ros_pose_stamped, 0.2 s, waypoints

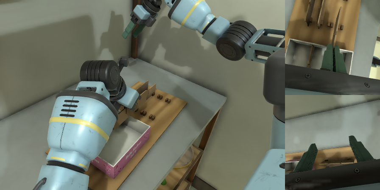R 736 -201 249, 42 33 -85, 25 -94 -24, 70. L 505 3 134, 11 -57 -82, -98 -20 1, 2. Base. Camera 140 345 559, 54 -58 -61, -70 -71 6
right_pose: {position: {x: 0.7357, y: -0.2005, z: 0.2486}, orientation: {x: -0.956, y: -0.096, z: -0.232, w: 0.148}}
right_gripper: {position: 0.0700}
left_pose: {position: {x: 0.5051, y: 0.0030, z: 0.1344}, orientation: {x: 0.740, y: -0.600, z: 0.233, w: 0.195}}
left_gripper: {position: 0.0022}
base: {forward: 0.0000, left: 0.0000, turn_left: 0.000}

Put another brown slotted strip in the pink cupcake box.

right_pose: {position: {x: 0.7357, y: -0.2005, z: 0.2479}, orientation: {x: -0.957, y: -0.096, z: -0.232, w: 0.148}}
left_pose: {position: {x: 0.4919, y: 0.0479, z: 0.1304}, orientation: {x: 0.740, y: -0.601, z: 0.230, w: 0.196}}
left_gripper: {position: 0.0000}
